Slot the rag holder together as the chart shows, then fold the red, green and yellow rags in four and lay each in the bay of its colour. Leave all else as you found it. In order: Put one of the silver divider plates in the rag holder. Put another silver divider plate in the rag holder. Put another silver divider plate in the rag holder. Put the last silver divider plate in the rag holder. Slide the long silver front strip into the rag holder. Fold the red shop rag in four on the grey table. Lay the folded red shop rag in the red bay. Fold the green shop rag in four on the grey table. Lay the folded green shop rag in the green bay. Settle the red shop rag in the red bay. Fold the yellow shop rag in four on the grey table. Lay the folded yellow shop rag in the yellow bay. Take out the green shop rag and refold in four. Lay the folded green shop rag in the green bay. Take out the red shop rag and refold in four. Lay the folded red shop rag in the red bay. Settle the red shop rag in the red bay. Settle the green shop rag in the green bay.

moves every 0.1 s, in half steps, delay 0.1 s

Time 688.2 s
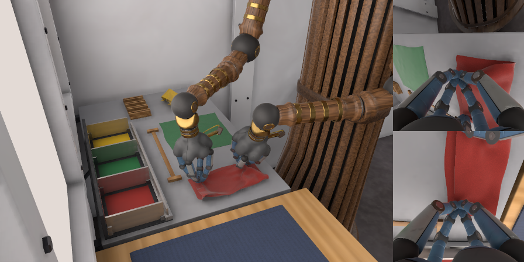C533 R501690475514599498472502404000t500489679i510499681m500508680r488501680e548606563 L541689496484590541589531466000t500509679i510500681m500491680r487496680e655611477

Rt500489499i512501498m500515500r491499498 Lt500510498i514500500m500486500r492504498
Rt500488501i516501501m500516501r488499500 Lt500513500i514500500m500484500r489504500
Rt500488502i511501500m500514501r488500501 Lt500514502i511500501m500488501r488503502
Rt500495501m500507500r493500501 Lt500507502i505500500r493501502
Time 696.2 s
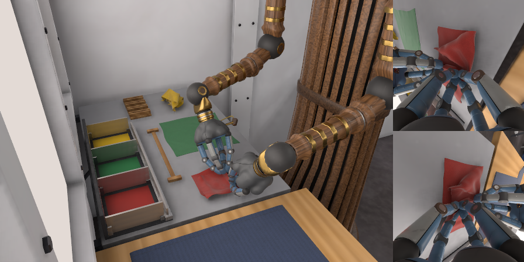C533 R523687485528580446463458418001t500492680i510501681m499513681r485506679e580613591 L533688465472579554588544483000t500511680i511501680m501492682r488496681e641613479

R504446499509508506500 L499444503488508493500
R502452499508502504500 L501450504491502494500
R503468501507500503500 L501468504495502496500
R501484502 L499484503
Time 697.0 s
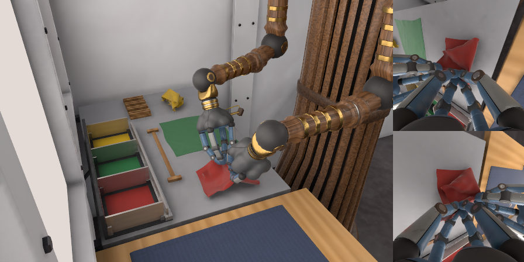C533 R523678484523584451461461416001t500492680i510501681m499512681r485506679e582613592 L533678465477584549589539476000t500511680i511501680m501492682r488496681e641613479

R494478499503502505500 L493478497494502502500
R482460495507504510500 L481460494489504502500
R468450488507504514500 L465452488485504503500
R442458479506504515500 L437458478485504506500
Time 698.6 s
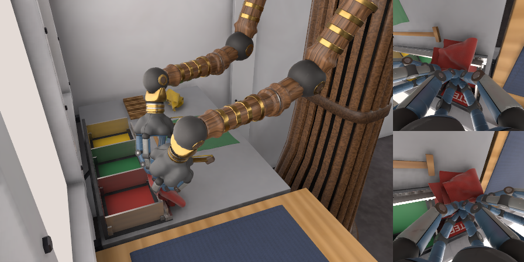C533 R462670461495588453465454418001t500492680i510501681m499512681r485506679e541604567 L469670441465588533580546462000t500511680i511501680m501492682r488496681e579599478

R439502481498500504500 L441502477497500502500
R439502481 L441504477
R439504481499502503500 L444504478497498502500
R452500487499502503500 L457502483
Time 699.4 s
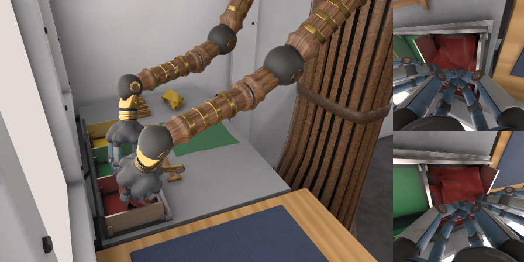C533 R444671454493587452466453419001t500492680i510501681m499512681r486506679e526595558 L451671435464588532579547461000t500511680i511501680m501492682r488496681e563586469

hold
hold
hold
hold
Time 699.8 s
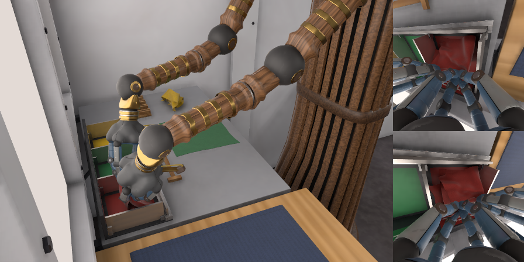C533 R444671454493587452466453419001t500492680i510501681m499512681r486506679e526595558 L451672435464588531579547461000t500511680i511501680m501492682r488496681e563586469

R497498502t500519489i474499483m501474484r523494486 L499500498499500503500t500482489i476499484m499527483r527504483
R492498498499500503500t500519488i473499482m501473483 L495500496m499528482r528504482
R489500498r523494485 L492500496t500481489
R490502500499500503500i474499482r523496485 L492500496498500501500t500482489r527504482
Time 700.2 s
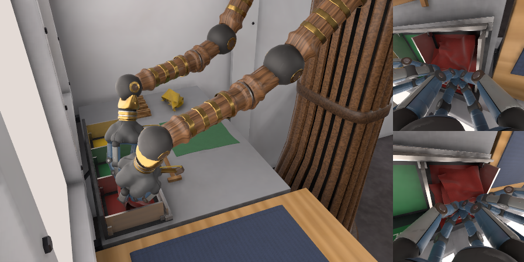C533 R442671454492587452466452419001t500492680i510501681m499512681r486506679e525594557 L449672434463587532579548461000t500511680i511501680m501492682r488496681e561584467

R494500502t500512491i481499487m501481487r517496489 Lt500488492i483499488m499519487r520504487
Rt500499496i497499494m501495494r505496496 L504500499498498501500t500499496i497499495m499502495r505504494
R502498503t500491499i507499498m500505498r496496500 Lt500509500i507499498m499488499r495504497
Rt500490499i509500499m500507499r495496501 Lt500508499i507499499m499485500r493504498
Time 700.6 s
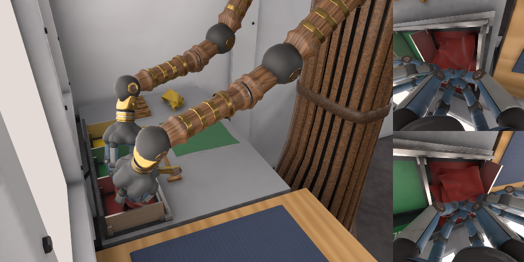C533 R441672453492587451467452419005t500488678i513499678m501513678r485505678e524594557 L448672434462587531579548461005t500513679i513501678m501489680r487497679e561584467

Rt500491500i508501500m499508500r495495501 Lt500507500i506499501m499489498r492504500
Rt500496500i505500501m500505501r497496501 Lt500502500m500496499r496501501
Rt500500501i501500500m500502500 Lm500501499
Rm500500501r500499500 Lt500499500
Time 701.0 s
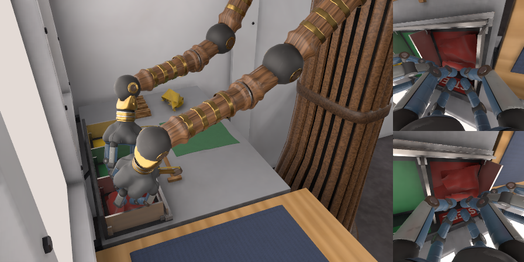C533 R441672453492587451467452419020t500480679i520500679m500520678r481500679e524594557 L449672433462587531579548461020t500520679i518500679m500480679r480501679e561584467

R496494501501500502500t500501500i499500500 L497494499498500501500
R488488501502502503500 L491488494497500502500m500501500
R482474505502502506500m500499500 L490474485495500503500
R481464511502502506500 L491464480495498503500
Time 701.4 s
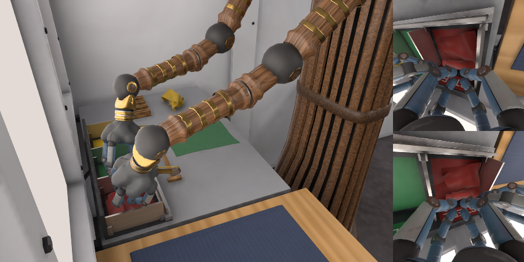C533 R438669454489587452467452419019t500481679i519500679m500519679r481500679e524593557 L447670431461587529578548460018t500519679i518500679m500481679r481500679e561583467

R496466515 L505466487494498502500
R514474520501500502500t500497500i503500500m500503500r497500500 L523472499t500503500i503500500m500497500r498500500
R535470537t500492500i509500500m500508500r492500500 L547468512500500500500t500509500i509500500m500492500r492500500
R544462557t500487500i514500500m500514500r486500500 L561460526t500514500i514500500m500486500r487500500
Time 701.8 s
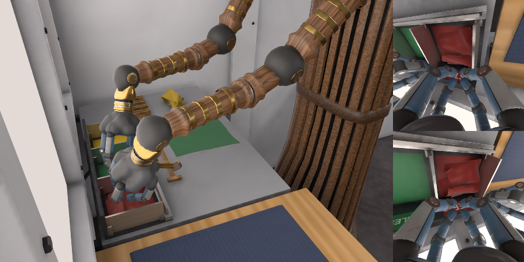C533 R440662459487588453468452418024t500478679i521500678m500521679r479500679e528597561 L451662430460588526578548460024t500522679i521500679m500479679r479500679e566589471

R539472582t500483500i517500500m500517500r483500500 L555472559t500517500i518500500m500483500r483500500e547540548
R524486602502500499500t500482500i519500500m500519500r481500500 L534488593501500497500t500517500i519500500m500481500r481500500
R512498610503500498500t500482500i519500500m500519500r481500500 L520498610t500517500i519500500m500481500r481500500
R505502610t500482500i519500500m500519500r481500500 L513502612499500496500t500517500i519500500m500481500r481500500
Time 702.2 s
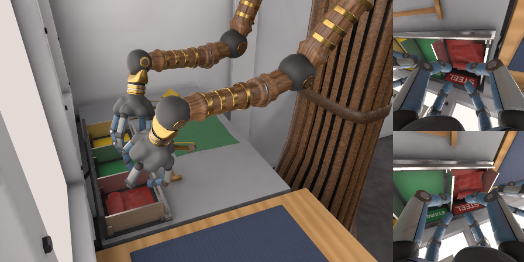C533 R446658480487588454468453418065t500457679i542500678m500542679r458500679e540605573 L459658447460588525579547460065t500543679i542500679m500458679r458500678e578598483

R505502610502500496500t500485500i517500500m500517500r483500500 L513504612t500516500i517500500m500483500r483500500
R508502611 L515502611501502497500t500510500
R510502610503500498500 L517500610502502496500
R510500610 L516498608501500497500
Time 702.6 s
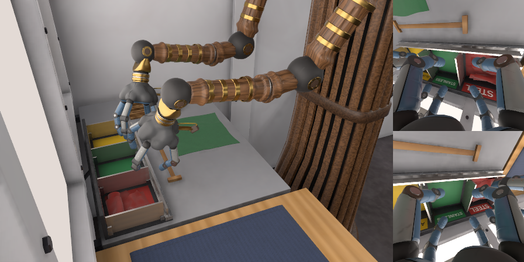C533 R447659504488589455467454418096t500442679i558500678m500558679r442500679e549609581 L462659472463589525580544460097t500558679i558500679m500442679r442500679e586602490

R508500611503500498500 L516500608501500497500
R506502612505500497500 L516500608501500497500
R508502611 L515500606501500497500e514504531
R508502611503502498500 L516500608501500497500
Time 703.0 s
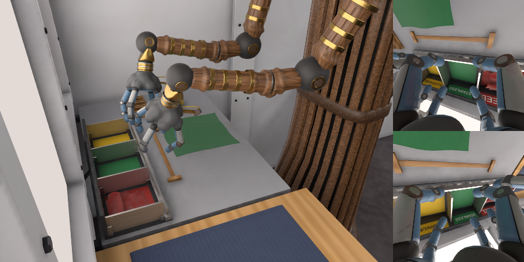C533 R448659528489590457466456417097t500442679i559500678m500559679r441500679e555611587 L464659496465590524581542460098t500558679i559500679m500441679r441500679e592604496

R508500611503502498500 L526502606502502496500
R511500609503500498500 L538506598505502494500
R522504606504500495500 L558512584510502493500
R534508600502500492500 L576518569514504493500
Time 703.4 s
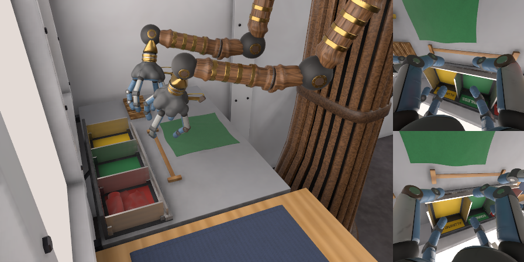C533 R451660552491590458465458416097t500442679i559500678m500559679r441500679e560612590 L472661518469591527583540461098t500558679i559500679m500441679r441500679e598606499

R559514583498500487500 L589526553518506490500
R580520564496502483500 L596526541521506488500
R593524548495502482500 L600528536523506487500
R599526539494500480500 L597530536521506488500
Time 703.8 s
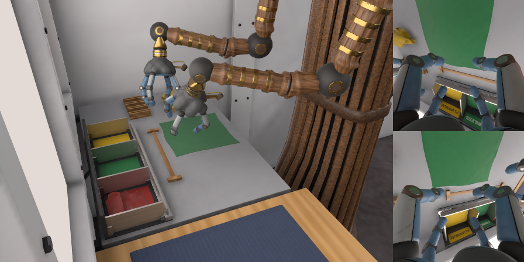C533 R467664567500590456459460418097t500442679i559500678m500559679r441500679e570613592 L492667529477589540585539464098t500558679i559500679m500441679r441500679e613611493

R602528532493500478500 L584536530518506490500
R599530532493500478500 L566540525516504491500
R587536528492500481500 L539540515
R571542522494500485500 L517532503503502498500
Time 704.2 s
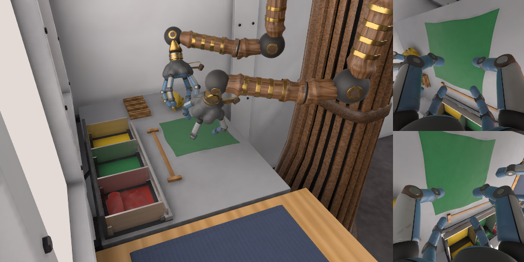C533 R488670574512586451453461421097t500442679i559500678m500559679r441500679e582613593 L506675535483585549586537465098t500559679i559500679m500441679r441500679e622613488

R542540512498500489500 L503516498502502499500
R515530504 L501504497
R504516499
hold
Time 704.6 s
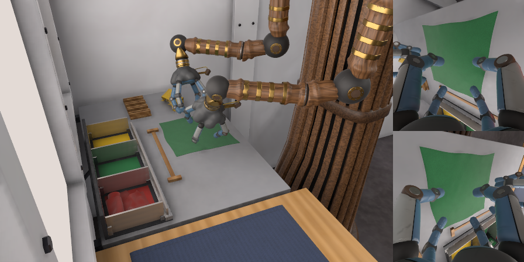C533 R493677576516585449451462421097t500442679i559500678m500559679r441500679e584613593 L506677535484585550586537465098t500559679i559500679m500441679r441500679e622612488

hold
R504498499500500500500 L504498499
hold
L503498498
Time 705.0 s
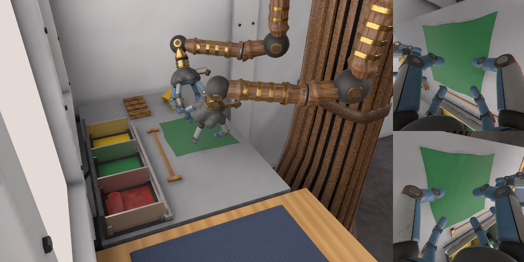C533 R493677576516585450451462421097t500442679i559500678m500559679r441500679e584613593 L507677535484585550586537465098t500559679i559500679m500441679r441500679e622613488

R503498498 L505498497
hold
hold
hold
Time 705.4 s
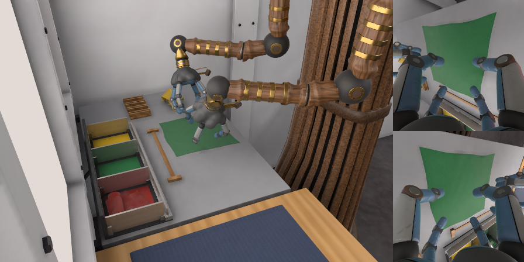C533 R493677576516585450451462421097t500442679i559500678m500559679r441500679e584613593 L507677535484585550586537465098t500559679i559500679m500441679r441500679e622613488

R499508503500498500500t500505500i495500500m500494500r505500500 L502508496500498500500t500495500i495500500m500505500r505500500
R495520506t500511500i490500500m500489500r511500500 L503520493t500489500i489500500m500511500r511500500
R495534506500498500500i489500500 L503534493500498500500t500498500i496500500m500504500r503500500
R498542504t500503499i496500499m500495499r505500499 L502542496501498502500t500496499i493500499m500507499r506500499
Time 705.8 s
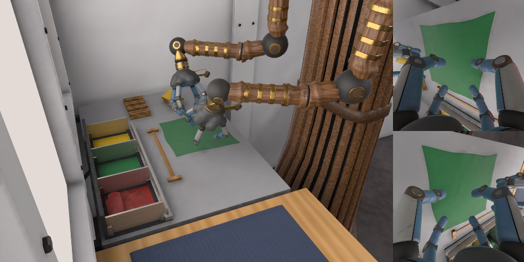C533 R492682577517585450452462421080t500451679i551500678m500550679r450500679e582613593 L507682534483585550586537466083t500551679i552500679m500449679r449500679e622613488

R501538502t500501500i500500501m500499500r501500500 L502538499t500497500i497500500m500503500r502500500
R503528501t500504500i496500500m500496500r504500500 L503528498t500498500i498500500m500502500
R503514501t500504501i497500501 L503514498t500497499i495500499m500505499r505500499
R503504501t500504500i495500500m500496500 Lt500498500i497500500m500504500r503500500
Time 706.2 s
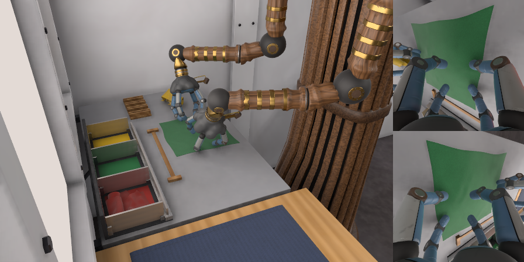C533 R492688577518585450453462420071t500456678i548500679m500546679r454500678e581613593 L507688534483585550586538466077t500548678i549500678m500451678r451500678e622612488

R501504502t500503500i496500500m500495500r504500500 L504506495t500498501i496500501r503500501
R499504503t500504500i495500500r504500500 Li497500501m500503501r502500501
R499504503t500503501i495500500m500495500r504500501 L504504495t500498502i496500501m500504501r503500501
R501504504t500502501i495500500m500495500r503499501 L505506494t500498501i495500500m500504500r504501500
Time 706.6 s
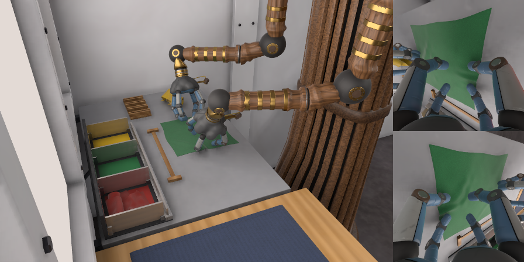C533 R492689578517585450453463420060t500462678i543500679m500542679r459501678e580613593 L507688533483585550586537466068t500543678i544500679m500456679r456499678e622613488

R501502504t500502501i495500500m500495500r503499501 L504506492t500497501i494500500m500505500r504501501
R501502504t500502501i495500500m500495500r504499500 L504506492t500497501i494500500m500506500r504501501
R501504504t500503501i495500500m500495500r504499500 L504506495t500497501i494500500r504501501
Rt500503501i495500500m500495500r504499500 L504506495t500497501i494500500m500505500r504501500
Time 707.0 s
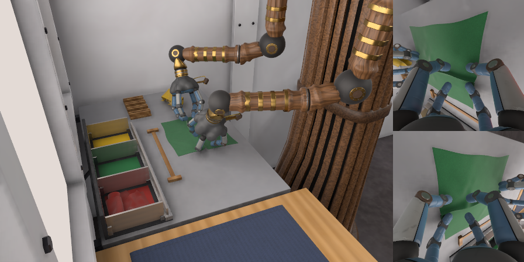C533 R491689579517585450453463420049t500467678i537500679m500536679r465501678e580613593 L508689532483585550586537467055t500536678i538500679m500462679r462499679e622613488

R499504503t500502501i495500500m500495500r503499501 L505506494t500497501i494500500m500506500r505501500
R499504503t500503501i495500500m500495500r503499501 L505506494t500497501i494500500m500506500
R501504504t500502501i495500500m500495500r503499501 L503506493t500497501i494500500m500506500r504501501
Rt500502501i495500500m500495500r504499501 L503504493t500497501i494500500m500506500r504501501
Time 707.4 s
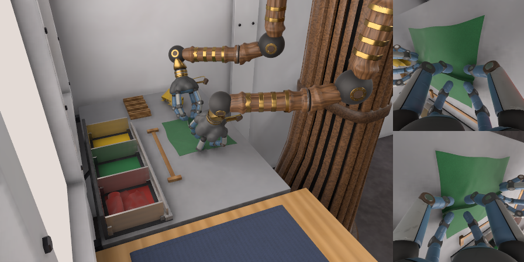C533 R491690580517585450453463420037t500473678i531500679m500530679r470502678e579613593 L508690531483585550586537467041t500529678i531500679m500468679r469499678e623613487

R499504503t500502501i495500500m500495500r504498501 L505504494t500498502i494500500m500506500r503501501
R499504503t500502501i495500500m500495500r504498500 L505506494t500497501i494500499m500506499r504501500
R501504504t500502502i495500500m500495500r504498501 L505506494t500497501i494500500m500506500r504501501
Rt500502502i495500500m500495500r504498501 L504506495t500497501i494500500m500506500r504501501
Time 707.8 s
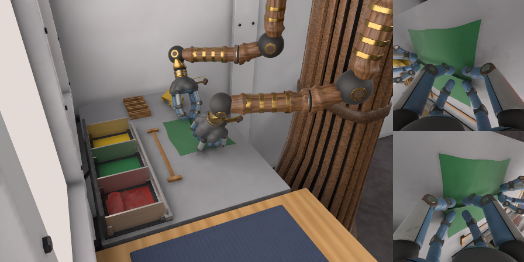C533 R491691581517585450453462420026t500479677i526500679m500525679r477501678e578613593 L508690530483585550586538467028t500523678i524500679m500475679r475499678e623613487

R499502503t500502502i495500500m500495500r503499501 L504504495t500497501i495500500m500505500r504501501
R499504503t500503501i494500500m500494500r504499500 L505504494t500497501i494500499m500506499r504502500
R501504504t500503501i494500500m500494500r505499500 L505506494t500497501i494500500m500506500r504502501
Rt500503501i494500500m500494500 L504504495t500497501i494500500m500505500r504502501
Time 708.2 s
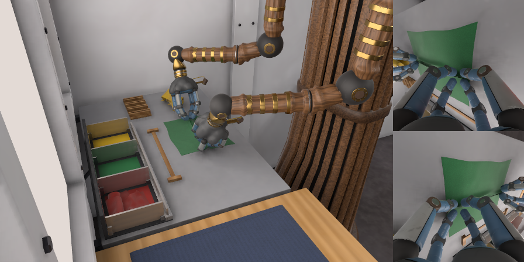C533 R490691582517585450453462420013t500485678i520500679m500518679r482502678e578613594 L509691529482585550586538467015t500516678i518500679m500481679r481499678e623613487

R503502501t500503501i494500499m500494499r504498500 Lt500497501i495500500m500505500r504501501
Rt500503501i494500499m500494499r504498500 Lt500497501i494500499m500506499r504501500
Rt500503501i494500500m500494500r504498501 Lt500496501i494500500m500506500r505501500
Rt500504500i495500500m500495500r505498500 Lt500496501i494500500m500505500r506502500
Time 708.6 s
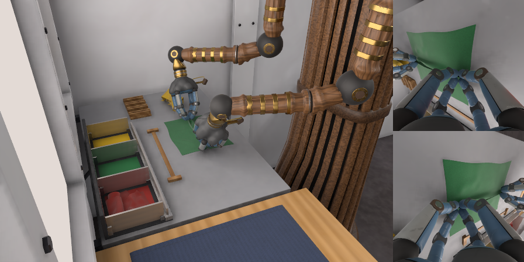C533 R490691582517585450453462420004t500489679i514500679m500513679r485502680e578613594 L509691529482585550586538467006t500513679i512500680m500487679r485498680e623613487

Rt500505500i494500500m500494500r501498500 Lt500495500i493500500m500506500
Rt500507499i492500499m500492501r501497499 Lt500493499i491500500m500508500r502503499
Rt500502499i490500500m500491500 Lt500497498i490500498m500510500r502503498
Ri489500499m500490498 Lt500496498i490500497m500511498r505503497
